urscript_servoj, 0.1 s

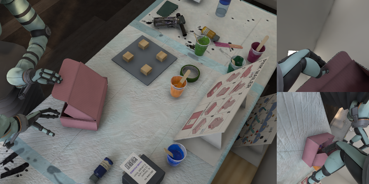R joints 86 78 -129 138 122 42 -153, 385 -184 119, 88 8 -47, -21 95 -22, 81, tips 13 -9 104, 18 84 106, 3 88 106. L joints 26 14 -78 110 -63 -99 115, 367 -39 196, 98 -7 -21, -21 0 -98, 0, tips 12 -33 104, 17 -42 105, 3 -42 105. Torso joints 247. Base. Camera 740 -642 1089, -6 57 -82, 98 17 5
servoj([1.5072, 1.3603, -2.2495, 2.4083, 2.1283, 0.7390, -2.6636]) # right
rq_move(0) # right
set_thumb([0.013, -0.009, 0.104]) # right
set_index([0.018, 0.084, 0.106]) # right
set_middle([0.003, 0.088, 0.106]) # right
servoj([0.4571, 0.2363, -1.3617, 1.9149, -1.1054, -1.7229, 2.0029]) # left
rq_move(255) # left
set_thumb([0.012, -0.033, 0.104]) # left
set_index([0.017, -0.042, 0.105]) # left
set_middle([0.003, -0.042, 0.105]) # left
set_torso([0.247])
set_base([0.000, 0.000, 0.0000])

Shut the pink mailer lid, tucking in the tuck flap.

servoj([1.5007, 1.5061, -2.1825, 2.3321, 1.9844, 0.5256, -2.3769]) # right
set_thumb([0.013, -0.010, 0.104]) # right
set_index([0.018, 0.088, 0.105]) # right
set_middle([0.003, 0.089, 0.105]) # right
servoj([0.4567, 0.2327, -1.3611, 1.8992, -1.1211, -1.7310, 2.0173]) # left
rq_move(254) # left
set_thumb([0.016, -0.064, 0.086]) # left
set_index([0.016, -0.022, 0.093]) # left
set_middle([0.005, -0.028, 0.097]) # left
set_base([0.000, 0.000, -0.0001])
